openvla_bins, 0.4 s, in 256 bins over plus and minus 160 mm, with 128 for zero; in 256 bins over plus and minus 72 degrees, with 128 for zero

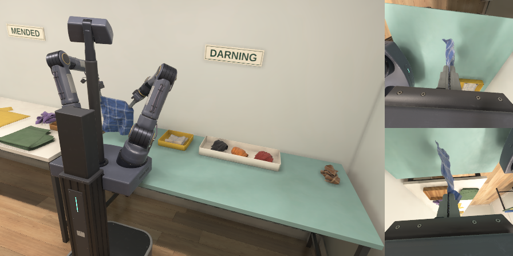R -410 -151 1627, -68 59 44, -27 36 -89, 2. L -638 -195 1680, 17 93 33, 28 -36 89, 2. Base. Camera 861, 8 -92 -40

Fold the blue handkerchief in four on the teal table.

128 134 132 128 128 128 8 128 133 132 128 128 128 9 128 128 128
